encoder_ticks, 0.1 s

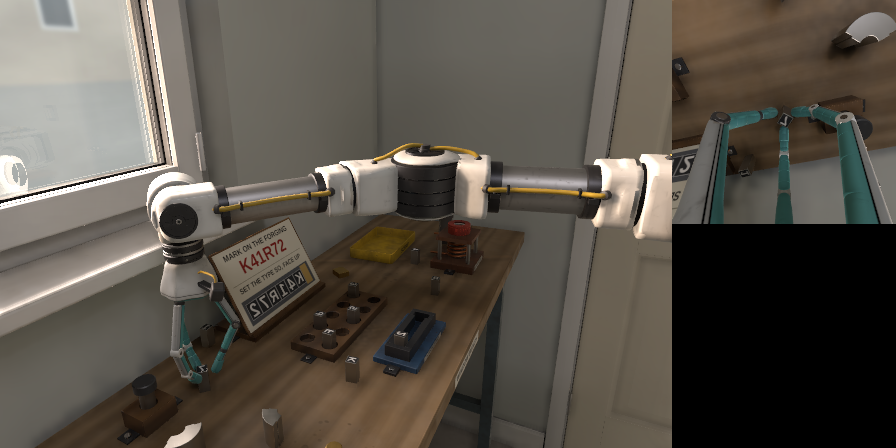R joints 97 -5 -93 46 93 -89 4, 732 76 39, 0 0 -100, 68 73 0, 25, tips 0 -18 200, 17 10 199, -17 10 199. Torso joints 290. Base. Camera 211 502 499, 48 -81 -32, -87 -50 -4
3147,1989,992,2566,3105,1034,2091,25,0,-18,200,17,10,199,-17,10,199,290,0,0,2048

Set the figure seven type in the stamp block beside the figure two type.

3144,1989,992,2566,3103,1036,2090,16,0,-12,200,14,8,199,-13,8,199,290,0,0,2048
